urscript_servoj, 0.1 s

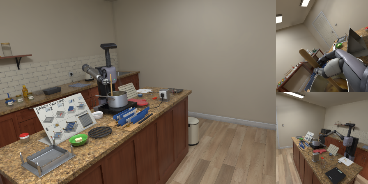R joints 140 51 20 94 -10 32 46, 672 -311 297, 86 50 -5, 50 -86 -4, 10, tips 13 23 105, 20 45 105, 7 46 104, -9 37 46. Torso joints 827. Base. Camera 2352 -1130 657, -80 54 -26, 58 81 -8
servoj([2.4442, 0.8932, 0.3432, 1.6465, -0.1760, 0.5640, 0.8059])
rq_move(224)
set_thumb([0.013, 0.023, 0.105])
set_index([0.020, 0.045, 0.105])
set_middle([0.007, 0.046, 0.104])
set_ring([-0.009, 0.037, 0.046])
set_torso([0.827])
set_base([0.000, 0.000, 0.0000])

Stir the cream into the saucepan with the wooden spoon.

servoj([2.2337, 0.8430, 0.4865, 1.3304, -0.2909, 0.3999, 0.9259])
rq_move(255)
set_thumb([0.016, 0.053, 0.093])
set_index([0.017, 0.033, 0.100])
set_middle([0.004, 0.033, 0.097])
set_base([0.000, 0.000, -0.0003])
